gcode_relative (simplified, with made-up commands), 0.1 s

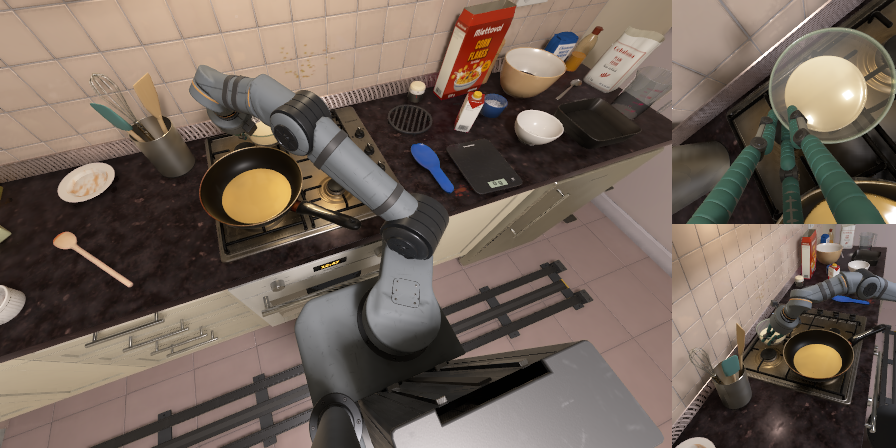R 752 198 88, 56 -6 -82, 7 -99 12, 18. Camera 4 146 656, 48 -17 -86, -33 -94 0

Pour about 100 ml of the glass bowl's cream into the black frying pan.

G91 G1 X0.0 Y0.0 Z0.0 A0.0 B0.0 C0.0 S0.0
